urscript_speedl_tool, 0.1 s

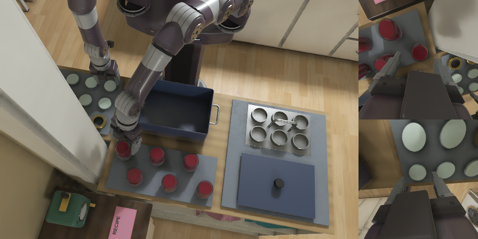R -248 1025 604, 0 100 1, -100 0 7, 70. L -151 958 315, -17 96 -22, -78 0 62, 87. Base. Camera 1080, 4 92 39, 100 -4 0

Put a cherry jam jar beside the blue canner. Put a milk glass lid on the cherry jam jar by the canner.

speedl(in_tool([-0.002, -0.003, 0.003, 0.02, 0.02, 0.00]), a=5) # right
rq_move(73) # right
speedl(in_tool([0.033, 0.011, 0.020, -0.02, 0.03, 0.06]), a=5) # left
rq_move(19) # left
set_base([0.000, 0.000, 0.00])
